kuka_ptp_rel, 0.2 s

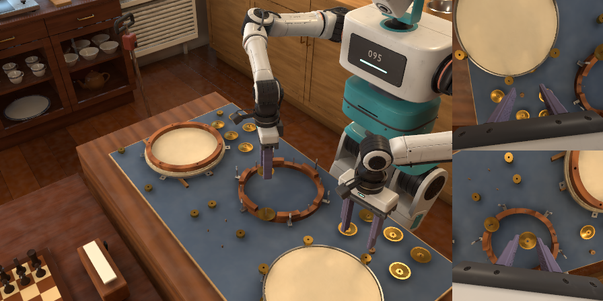R joints 103 12 -108 79 -74 77 -90, 506 -32 88, 1 1 -100, -46 -89 -2, 46. L joints 113 54 -120 100 -78 77 -129, 470 299 89, 1 0 -100, 16 -99 0, 64. Torso joints 383. Base. Camera 1104 763 953, -40 -67 -62, -84 54 -5

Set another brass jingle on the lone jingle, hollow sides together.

R: PTP_REL {A1 -1.96, A2 -8.46, A3 0.76, A4 -13.16, A5 1.06, A6 1.79, A7 -3.20}
R: GRIP(43.4)
L: PTP_REL {A1 2.62, A2 7.29, A3 -1.99, A4 2.39, A5 -1.49, A6 1.60, A7 2.32}
